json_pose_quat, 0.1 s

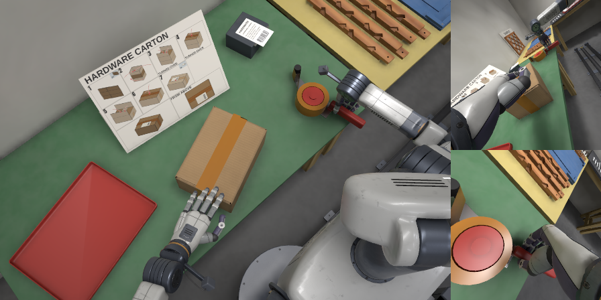R 373 -479 833, -4 26 -97, 15 -95 -26, 18, tips 14 27 124, 21 60 125, 4 61 126, -12 60 121, -28 57 110. L 353 126 945, 14 -34 -93, -35 86 -36, 34, tips 55 -92 66, 26 -137 105, 5 -145 109, -17 -133 108, -41 -114 95. Base. Camera 148 233 2030, 28 -25 -93, -67 -74 0
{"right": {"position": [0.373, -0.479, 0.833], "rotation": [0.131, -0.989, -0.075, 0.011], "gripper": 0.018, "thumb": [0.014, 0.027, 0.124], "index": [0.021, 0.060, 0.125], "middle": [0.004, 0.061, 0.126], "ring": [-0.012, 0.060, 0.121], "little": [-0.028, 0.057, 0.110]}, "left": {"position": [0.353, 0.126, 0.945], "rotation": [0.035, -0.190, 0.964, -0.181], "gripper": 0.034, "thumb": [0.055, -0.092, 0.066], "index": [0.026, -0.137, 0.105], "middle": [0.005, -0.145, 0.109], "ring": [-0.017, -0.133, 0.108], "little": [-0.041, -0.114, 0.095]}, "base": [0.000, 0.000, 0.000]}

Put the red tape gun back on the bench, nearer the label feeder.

{"right": {"position": [0.405, -0.498, 0.833], "rotation": [0.132, -0.988, -0.077, 0.010], "gripper": 0.004, "thumb": [0.015, 0.038, 0.121], "index": [0.021, 0.056, 0.124], "middle": [0.004, 0.058, 0.125], "ring": [-0.012, 0.059, 0.121]}, "left": {"position": [0.354, 0.126, 0.945], "thumb": [0.056, -0.092, 0.065], "index": [0.026, -0.137, 0.104], "middle": [0.005, -0.146, 0.109]}}
